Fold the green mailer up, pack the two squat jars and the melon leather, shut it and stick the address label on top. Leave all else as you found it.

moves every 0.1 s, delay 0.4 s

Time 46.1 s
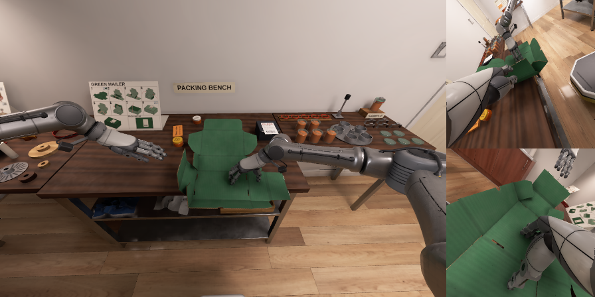C541 R525649362497600502400497497104t509491633i525612635m506613635r488614631e618576313 L417611351497600499403497475039t531395601i529345604m504334610r481344605e354543273

hold
L500500500
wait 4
Rm499500500
hold
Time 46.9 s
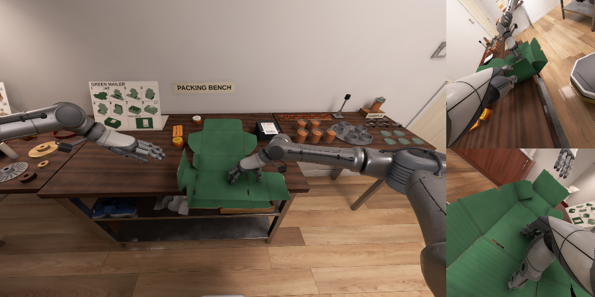C541 R525649362497600501400497497104t509491633i525612635m507613636r488614631e618576313 L417612351497600499403496475039t531395601i529345604m504334610r481344605e353543273

hold
hold
hold
Rm500500502
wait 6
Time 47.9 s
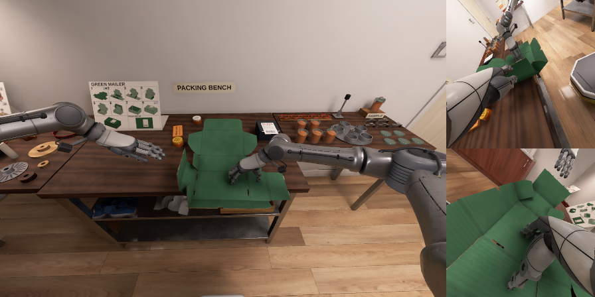C541 R525649362497600501400497497104t509491633i525612635m506613635r488614631e618576313 L417612351497600499403496475039t531395601i529345604m504334610r481344605e353543273

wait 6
Lt498508509i500504506m500502502
Lt491537528i499512513m501511510r501505506
Lt485574536i497528524m502532521r504514513
Lt482597525i496536524m502540521r506533522
Lt486582507m501535513r506533519
Rm499501502 Li499517508m500521506r504521510
Lt497521496m500512502r502514505
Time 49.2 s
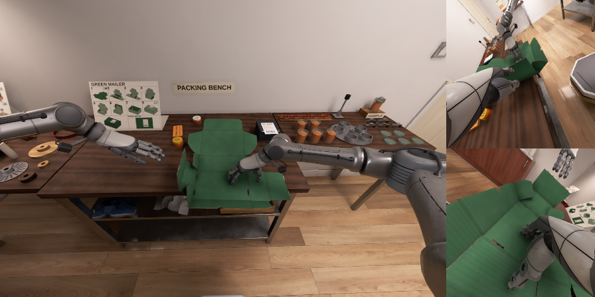C541 R525649362497600501400497497104t509491633i525612635m507613635r488614631e618576313 L417612351497600499403496475051t526414618i528353613m505341617r482346608e353543273

Lt499507498
hold
hold
hold
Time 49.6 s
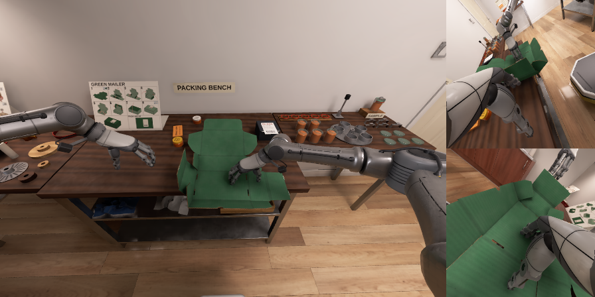C541 R525649362497600501400497497104t509491633i525612635m506613635r488614631e618576313 L417612351497600499403496475104t509506634i525385634m506382635r488380629e353543273

L501503511496495497500t501495501i500502501m500503500r500503500
L501507521492489493500t501493501i500505501m500506500r500505500
Rm500501500 L501510526490487492500
L501509525490487492500i500504500m500504500r500505500e510512522
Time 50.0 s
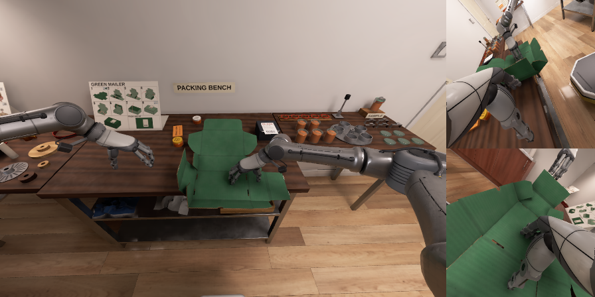C541 R525649362497600501400497497104t509491633i525612635m506613636r488614631e618576313 L417612351497600499403496475104t509510633i525387635m506387636r489387631e353543273

L501509525490487492500t500501500i500501500m500499500r500504500
L501508525490486492500t500489501i499505501m500502500
L501509525490486492500t500499500i500500499m500501500r500501500
L501509525490487493500t500498500i500501500m500500499
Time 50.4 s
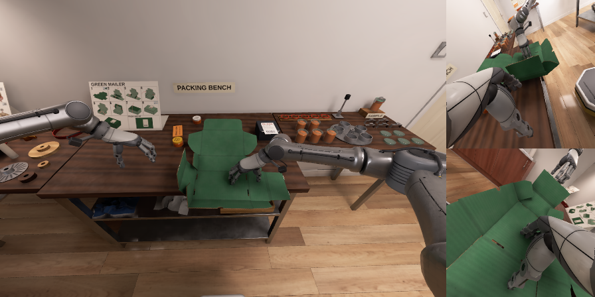C541 R525649362497600501400497497104t509491633i525612635m506613636r488614631e618576313 L417615359507599488408502461094t510503634i525393636m506392636r489391631e355547279

L501510524491487493500t500487501i500508501m500505500
L501509524491487492500t500503500i500501500m500502500
L500510524490486492500t499505499i500499499
L501510524490486493500e516513520
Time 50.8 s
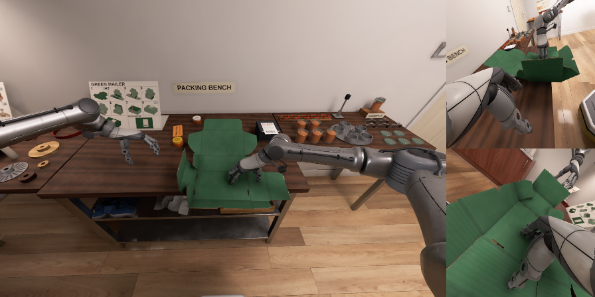C541 R525649362497600501400497497104t509491633i525612635m507613635r488614631e618576313 L418618369522594475418505443088t511498635i525396636m506394636r489395631e360553287

L501509524491487493500e517512519
L502509523491487492500e517513517
L503512520492486491500
L505514517493486491500
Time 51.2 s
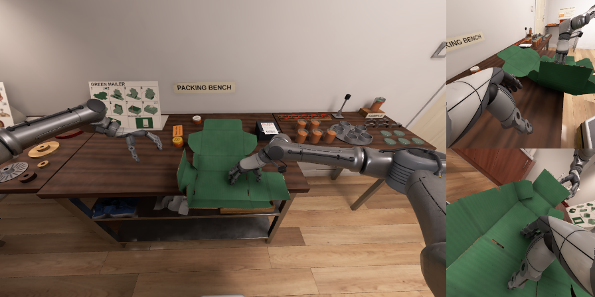C541 R525649362497600501400497497104t509491633i525612635m507613635r488614631e618576313 L419622380541585467433503426089t510501634i525396635m506396636r489395631e367560296

Rm499501502 L508515514495486490500
L511516511496486489500
L512517509497486489500
L511516509497485489500e502526495
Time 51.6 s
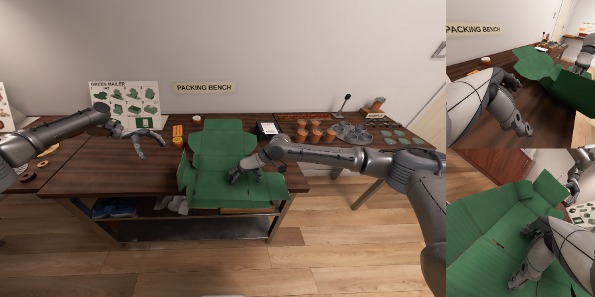C542 R525649362497600501400497497104t509491633i525612635m507613635r488614631e618576313 L420626388556576466447501415091t510503634i525396635m506396636r489395631e372565301

L512517509497485489500e503532493
L512518509496485489500e504532492
L512517509497486489500
Rm500501501 L514516508497486489500
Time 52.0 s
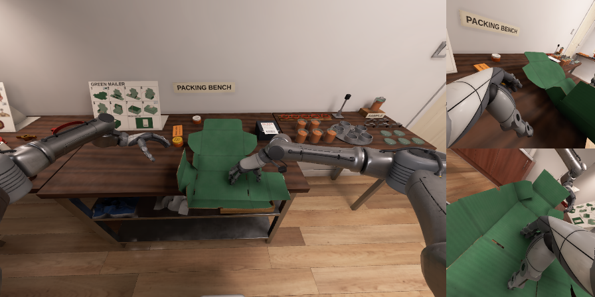C542 R525649362497600501400497497104t509491633i525612635m506613636r488614631e618576313 L425632394573564475465503406091t510503634i525396635m506396636r489395631e373573301

L522514505498489492500e507524495
L531511503499494495500
L538506501500497498500
L541503500
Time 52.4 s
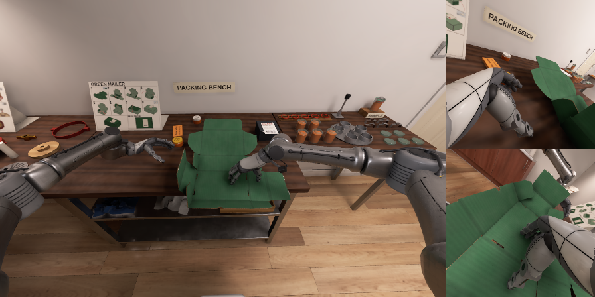C541 R525649362497600501400497497104t509491633i525612635m506613636r488614631e618576313 L430639398586550489486501401091t510503634i525396635m506396636r489395631e375585298

Rm499501500 L541501499
L538501497500501500500
L528500490500506500500e507499507
L517499483500510500500
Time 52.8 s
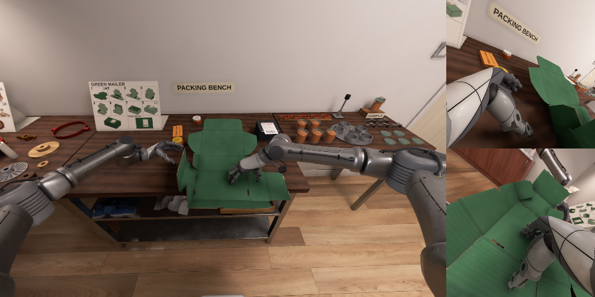C541 R525649362497600501400497497104t509491633i525612635m507613636r488614631e618576313 L444643400590544495495500400091t510503634i525396635m506396636r489395631e377592297

L509499484500512500500
L506500488500513500500
L505500492500514500500
L506499493500514500500
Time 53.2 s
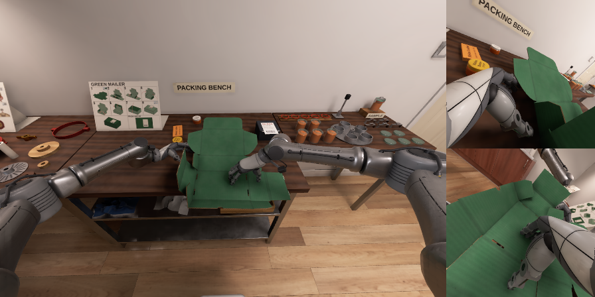C541 R525649362497600501400498497104t509491633i525612635m506613635r488614631e617576313 L458643397589544490489500401091t510503634i525395635m506396636r489395631e380591300

L510499491500515500500
Rm500500502 L513500490500516500500i500500501
L511499494500514500500
L507499499500512501500
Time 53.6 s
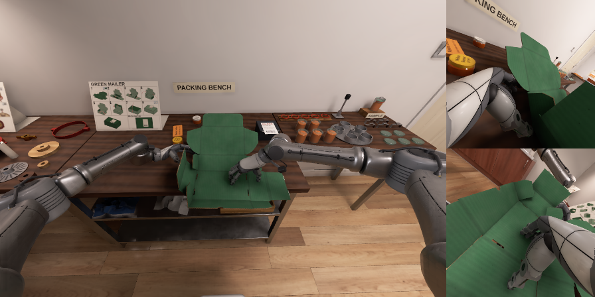C541 R525649362498600501400498497104t509491633i525612635m506613635r488614631e617576313 L460643391586544474471500404091t510503634i525395635m506396636r489395631e383594302

L505499501500511501500
L505498502500510500500i501501500
L503499501500506500500
R500508496 Li501500499
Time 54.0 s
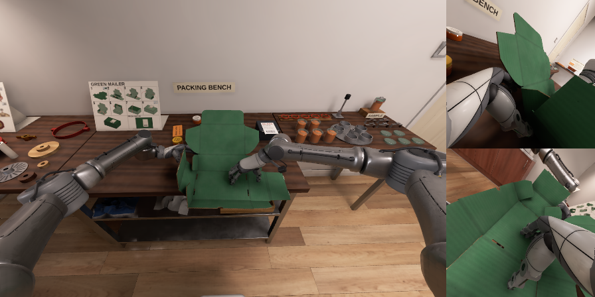C542 R525649362497600501400497497104t509492633i525612635m506613635r488614631e617576313 L464643388579543457452500412091t510503634i525395636m506396636r489395631e391595307

R497495494498503498500 Li500500499
R493482492498507498500
R487479491500512499500t500499500 Li499499500
R482485488500517499500t499496500m500500499 L500497497
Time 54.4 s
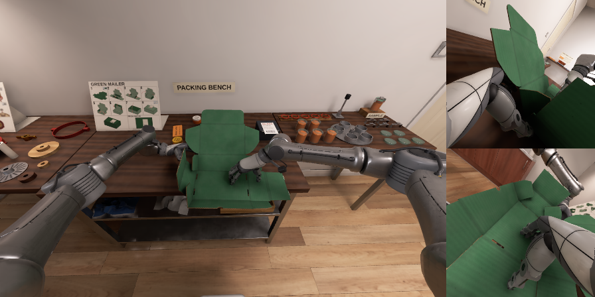C542 R525649362497600501400497497104t509492633i525612635m506613635r488614631e617576313 L465643388574543448442500418091t510503634i526396636m506396636r489395631e401594313

R479492486500519499500
R478494486500519500500
R478494487500520500500
R479494487500520500500
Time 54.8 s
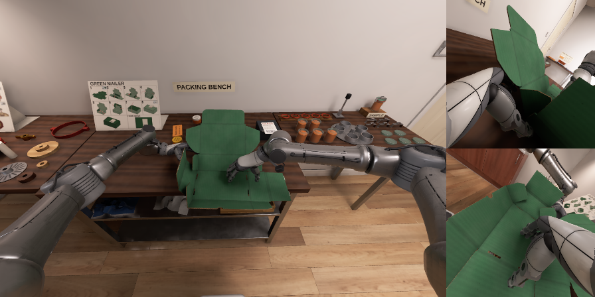C542 R521643358499600500401499510103t509493633i525612635m506613637r488614631e619573312 L465643388573543448442500419091t510503634i525395635m506396636r489395631e400593313

R479494487500520500500
R479493487500520500500
R479493488500520500500
R479494488500519500500
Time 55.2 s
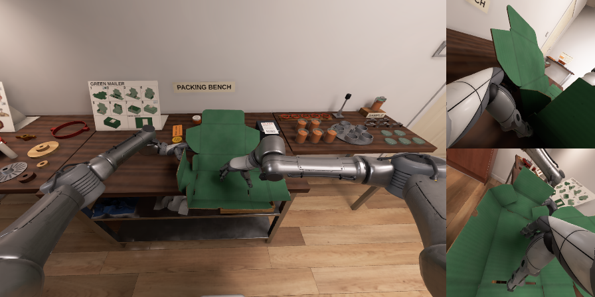C542 R512640353500600500408500539104t509490633i525612635m506613636r488614631e617579311 L465643388573543448442500419091t510503634i525395635m506396636r489395631e400593313

R479494488500519500500
R479494487500520499500e470518509
R479494487500520499500e466515510
R479494487500519499500e464514510
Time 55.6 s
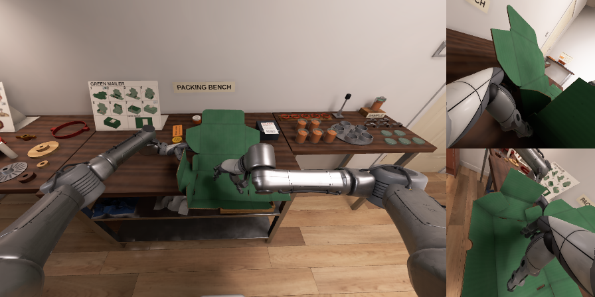C542 R503638349500600499423500564104t509490633i525612635m506613636r488614631e611590312 L465643388573544448442500419091t510503634i525395635m506396636r489395631e400593313

R479494487500519499500
R479493487499519499500
R479493488500519499500
R479494488500519499500
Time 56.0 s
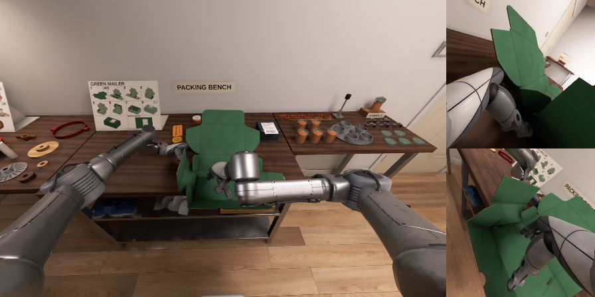C542 R494636344500600499445501583104t509490633i525612635m506613636r488614631e598598315 L465643388573543448442500419091t510503634i525395635m506396636r489395631e400594313

R479494488500519499500
R480494488499519499500e458500506
R481497488500518499500e464491510
R484503490500515499500e473484512
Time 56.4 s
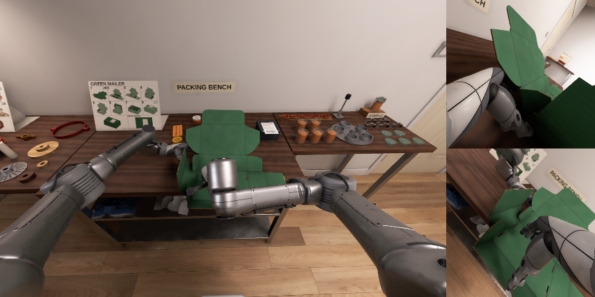C542 R486633339500600499471501596104t509490633i525612635m506613636r488614631e581604318 L465643388573543448442500419091t510503634i525395635m506396636r489395631e401594313

R491516494500509500500e489482511
R498527497e502482510
R502533499e507488507
R502531499e505498501
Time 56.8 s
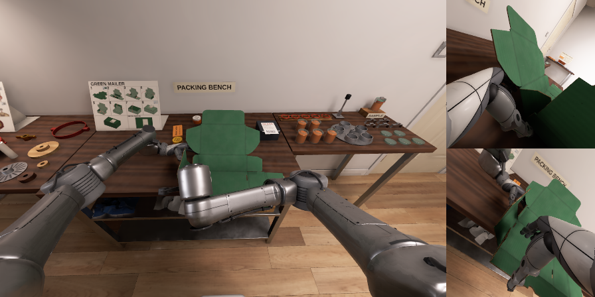C542 R477631334500600498498502600104t509490633i525612635m506613636r488614631e564605320 L465643388573543448442500419091t510503634i525395635m506396636r489395631e401593313

R501519499
hold
R501500499
hold
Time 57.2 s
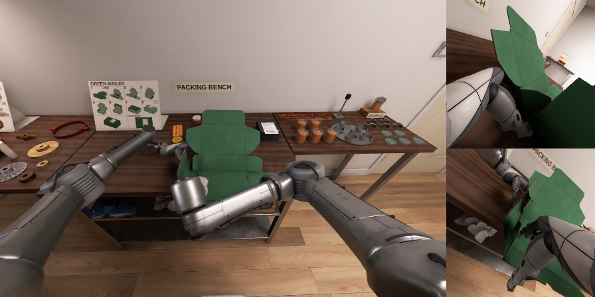C542 R476643333500600498503502600104t509490633i525612635m506613636r488614631e561599324 L465643388573543448442500419091t510503634i525395635m506396636r489395631e401593313

hold
hold
L501498498
L502497497
hold
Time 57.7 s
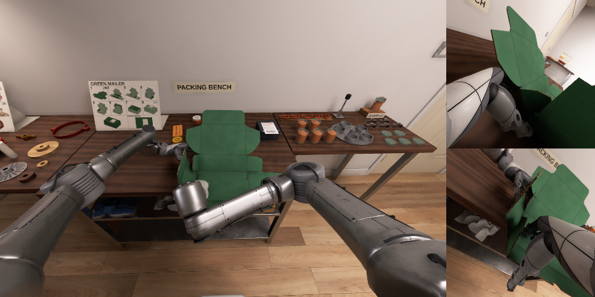C542 R476646333500600498503502600104t509490633i525612635m506613636r488614631e562600324 L465643388573543448442500419091t510503634i525395635m506396636r489395631e401594313

hold
R502499499
hold
R501499502499500500500
R502499508498500500500
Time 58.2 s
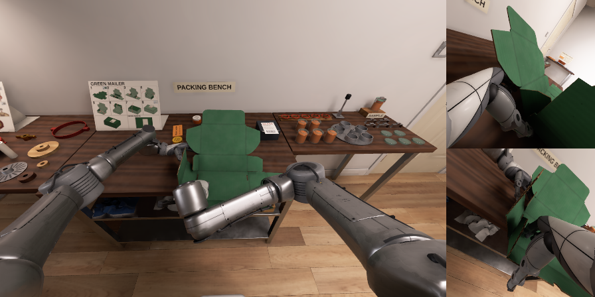C542 R476646333500600498503502600104t509490633i525612635m506613636r488614631e562600324 L466643387573543448442500419091t510503634i525395635m506396636r489395631e400594312

R503497513495500500500
R502495514490500500500
R501494514487500500500
R501494514488500501500
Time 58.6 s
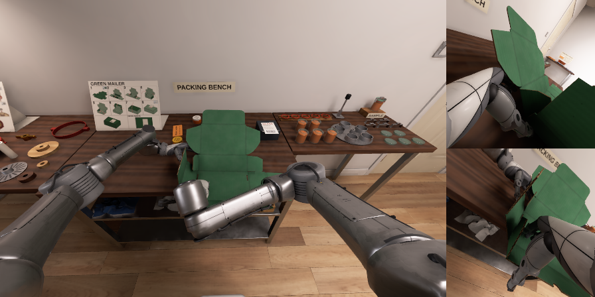C542 R476646334500600497503503600104t509490633i525612635m506613636r488614631e563600324 L466643387573543448442500419091t510503634i525395635m506396636r489395631e400594312

R501494515490500501500 L501498496500501500500
R502495517491500501500 L501498492500503500500i501501500
R502497517493500500500t500502501 L501498488500501501500e492498497
R501498516496500500500 L502497483500495501500
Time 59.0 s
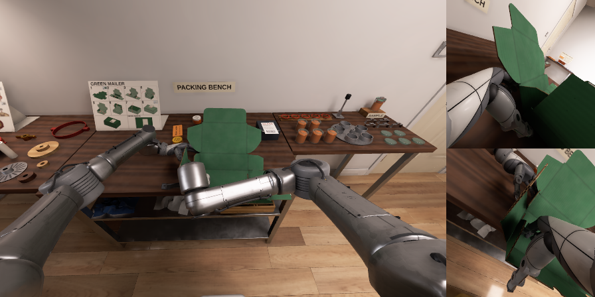C542 R476645339500598482503518598104t509489633i525612635m506613636r488614631e564597325 L466643387573543448442500419091t510503634i525395635m506396636r489395631e400594312

R501499513498500500500 L502496479500493501500
R501500509t501505501e499494503 L501495479499496500500i500503501
R501500506t501505502 L501495483499499500500i500505501
L502496485499500501500
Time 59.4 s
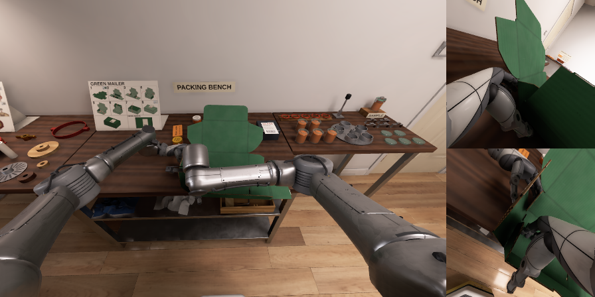C542 R476643346500595470503530595104t508487632i525612635m506613636r488614631e565594326 L466642384573544447441499419092t510503634i525394635m506396636r489395631e398593311

R501500501498500500500t501505502 L502496486499500501500i500508502
R501499500495500500500t501507502 L501496487499500501500i500508502
R501497500492500500500 L501498489i500509502
R501496500490500501500t501506502 L501499493499500500500
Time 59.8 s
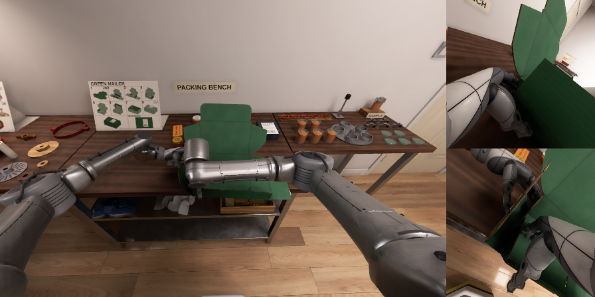C542 R476643350500595468503532595104t508488632i525612635m506613636r488614631e565592327 L466641377575544451446498416093t510503634i525391634m506396636r489395631e386593304

R501494500495501501500 Li500508501
R502492501506502501500 Li500507501
R503490501515503501500
R503490500518503502500t500503501
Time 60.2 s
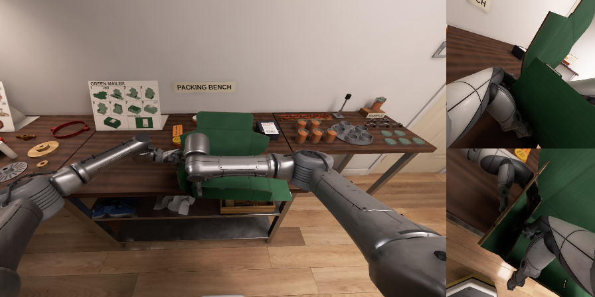C542 R477642350500592460503540592104t509491633i525612635m506612636r488614631e564591328 L466640373575544451447497415092t510503634i525394635m506395636r489395631e382591301

R503490499519503503500
R502491499519502503500
R501491499519501503500
R501491498519500503500e505500499 Li501504501
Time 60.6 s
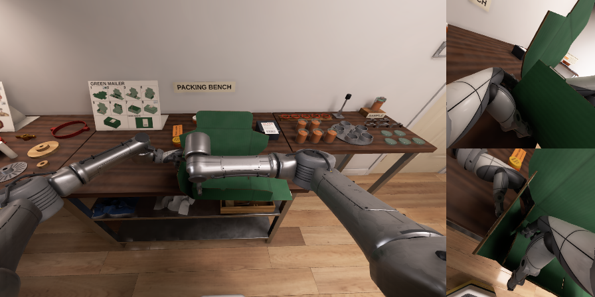C542 R477639351497595470505530595104t509491633i525612635m506613636r488614631e565591328 L466640373575544451447496415091t510503634i524397636m506395636r489395631e381591300

R501490497519500503500 Li501504500
R502490496519500504500 Li501503500
R502492495519499504500
R501492494519499503500
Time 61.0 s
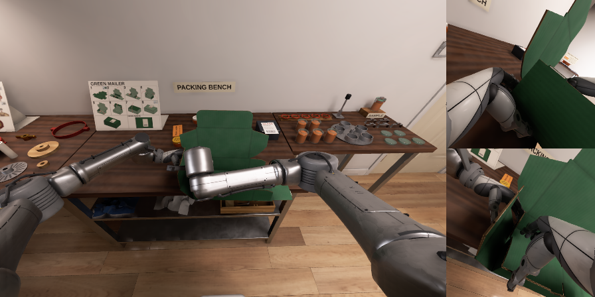C542 R477635352492600497507503600104t509490633i525612635m506613636r488614631e568592327 L466640373575544451447496415091t510503634i524397636m506395636r489395631e381591300

R501492494519499503500e500503499 Li501503501
R501493492519498503500e500501500
R501494491519498503500e499502499
R501494491519498503500e498503499
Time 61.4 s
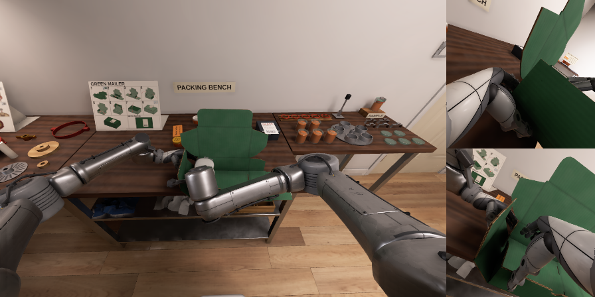C542 R477632352488596524506476597104t509490633i525612635m506613636r488614631e570593326 L466640373575544451447496415091t510503634i525396635m506395636r489395631e381591300

R501494491519497503500e497503499
R499495490519496502500e497502500
R499495490519495501500e496503499
R499496490519495500500e499509495
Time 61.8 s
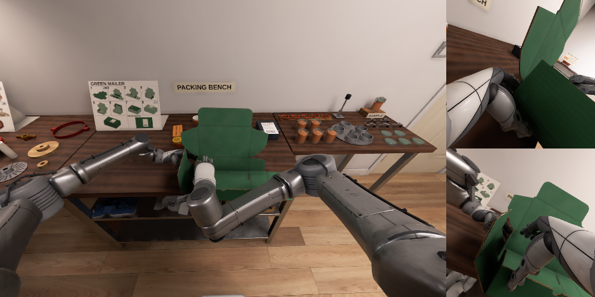C542 R477628350483584552505449586104t509490633i525612635m506613636r488614631e569595326 L466640373575544451447496415092t510503634i525395635m506395636r489395631e381591300

R499497489519494499500e502514492
R499497489519494499500e503515492
R499499489518494498500e504514492
R498500489518493496500e505512493
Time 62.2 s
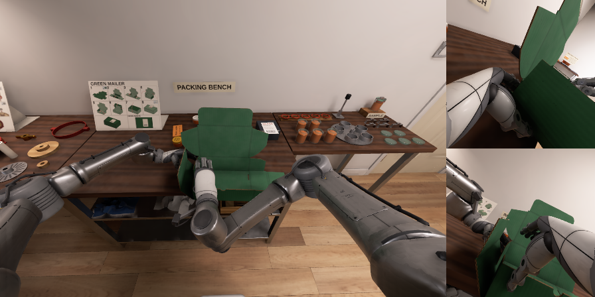C542 R477626348478569569502430571104t509489633i525612635m506613636r488614631e568595325 L466640373575544451447496415092t510503634i525395635m506395636r489395631e381591300

R497500489518493495500e505510493 Li500504501
R497500489518493495500e506509494
R497501489517492495500e507508494
R497502490517492493500e508506495 Li500505500
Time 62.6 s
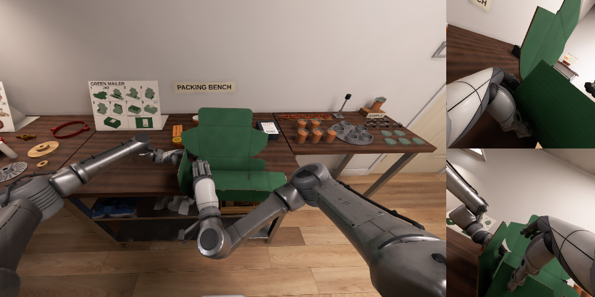C542 R476624344474551582494414551104t509490633i525612635m506613636r488614631e569601322 L466640373575544451447496415092t510503634i525395635m506395636r489395631e381592300

R497503490516492492500e506502498
R497503490516492492500e502495503
R497503490516492491500e498490507 Li500505501
R497504491516492491500e496487508
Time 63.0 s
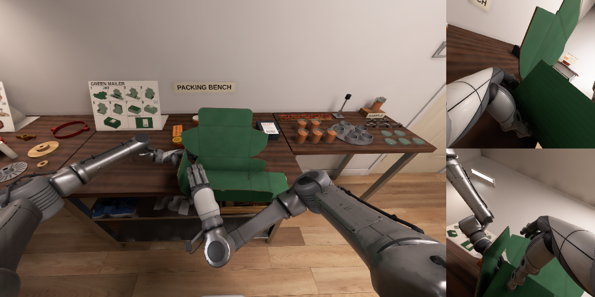C542 R474624340469532589482405527104t509490633i525612635m506613636r488614631e571606319 L466640373576544451447496415092t510503634i525395636m506395636r489395631e381591300

R497503492513494493500t500502500
R499501495507496496500 Li501506501
Rt500501500
hold
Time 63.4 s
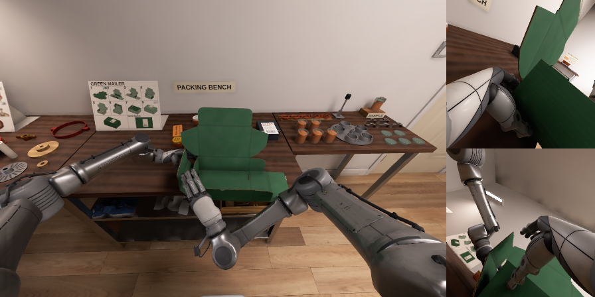C542 R472625337463516591468405503104t509491633i525612635m506613636r488614631e572604320 L466640373576544451447496415092t510503634i524395635m506395636r489395631e381591300

hold
Rt500499500 L504499496500493501500i501505501
Rt500498499 L506498493500486501500e482492487
Rt500496498 L505497490500485500500e481490487
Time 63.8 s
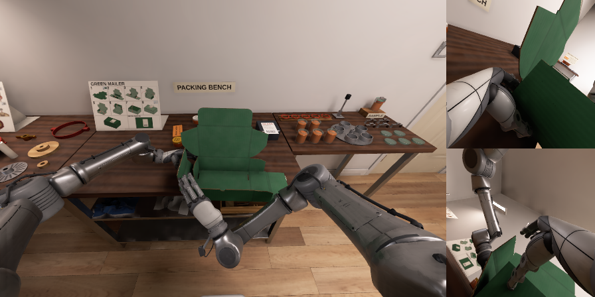C542 R471626335459510591464407494104t509491633i525612635m506613636r488614631e571602322 L466640373576544451447496415091t510503634i525396635m506395636r489395631e381591300

R501498500500500501500t500496498 L504497491500489500500
R501497505493501502500t500497499 L504498492500493500500t500499500i500505501
R501495509485502502500 L503498492500496500500
R501495510482503502500t500501500e509496501 L503498491500497500500
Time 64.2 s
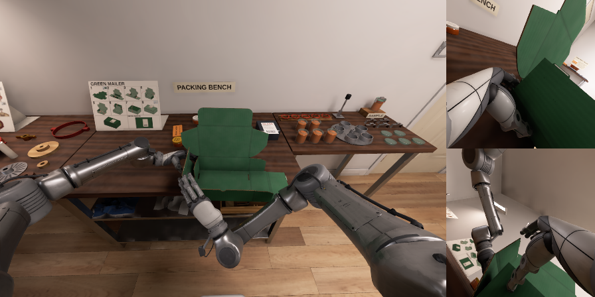C542 R472626335459510591463407494104t509488632i525612635m506613636r488614631e571602322 L468640372581544461458495409091t510503634i525396635m506395636r489395631e377590297

R501495510482502502500t500502500e508494502 L503499491499496500500i499506501
R501496511482501501500e510492503 L503499493499497500500
R501497511481501500500e511492503 L503499496500498500500i499507501
R502497510482502502500t500502501e510494501
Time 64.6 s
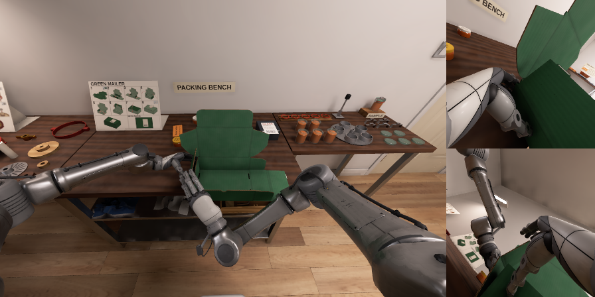C542 R472625338462523589465407509104t508484630i525612635m506613636r488614631e573602321 L469639370584544469468495406091t510502634i526395635m506395636r489395631e372586294

R503498510483503505500t500502502e509498499 Lt500501500
R504498509483504507500e508500498 L501499498500500500500
R505499509483505507500
R505500509484505507500t500504501
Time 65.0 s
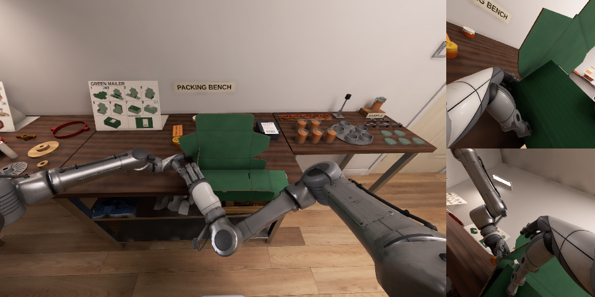C542 R472625342464548580466413536104t508483629i525612635m506613636r488614631e577599322 L469639368586544473472495404091t510502634i525395635m506395635r489395631e370583293

R505501509484506507500t501505501
R505501509484507506500t501505502e504502498 Li500505501
R505502508483507506500r500499500e503501499 L501499498
R506502508484507506500e503502498
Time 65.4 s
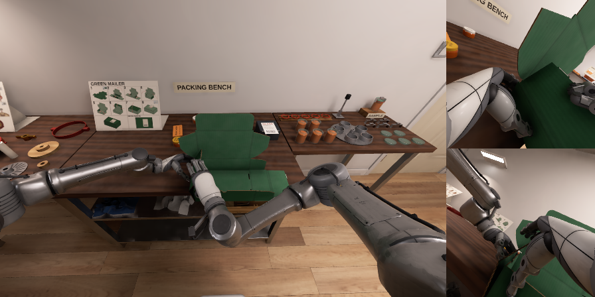C542 R473625346464564568477424560104t508481629i525612635m506613636r488614631e580599321 L469639368586544473472495404091t510503634i525396635m506395636r489395631e370583293

R506503507484508506500e503504497
R506504507484508506500t501506502e501504497
R506505506484509506500t501506502
R507505506484509505500t501507502
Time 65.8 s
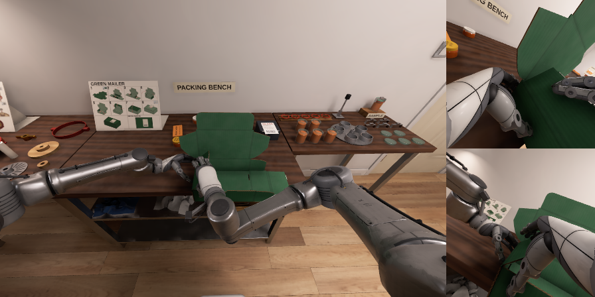C542 R475627349464577553489440579104t508482630i525612635m506613636r489614631e582601320 L469639368586544473472495404091t510503634i524396635m506395636r489395631e370583293

R507505506484509505500t501506502 Li501506501
R506506505483507504500t501506502e500502499 L502498498501499500500
R505507504482506503500t501506502r498498501e501499501 L502499498501498500500
R503507503481504503500m500499500e501497501 L502498498500498500500i501506501
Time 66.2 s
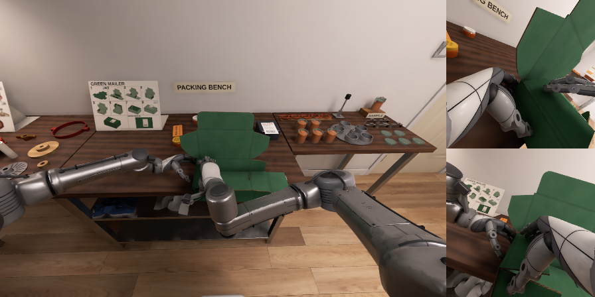C542 R477629351462585538504461592104t508485631i525612635m506613636r490614631e583603319 L469639368586544473472495404092t510503634i524395635m506395636r489395631e370583293

R503508503481503503500t501508502e501497501 L502498498500498500500
R503509502480502502500t501509503m498497500 L502498498500498500500
R502509501480501502500t501510503m498496500r501501500 L502499498501498500500
R499509500482497505500t501510503 Li502507501
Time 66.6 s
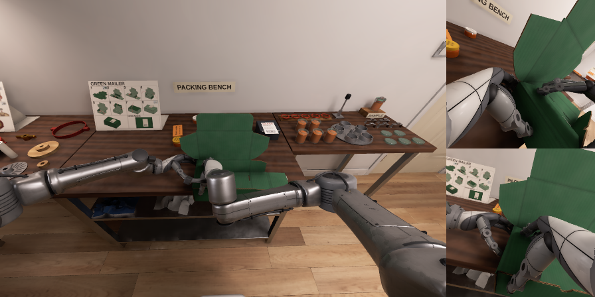C542 R479632353460590519514486598104t508487632i525612635m508615635r488613631e583604318 L470639368586544475474495404092t510503634i524395635m506395636r489395631e370582293

R498509500485493509500t501511503m500500501 L502498499500500500500
R497508500488491511500i500496502 L502497500498500501500
R497506499490491511500t501510503i500495502m501501500 L502496500496501501500
R497505499492492510500t501510503i501494502 L502496500496501501500i501506501
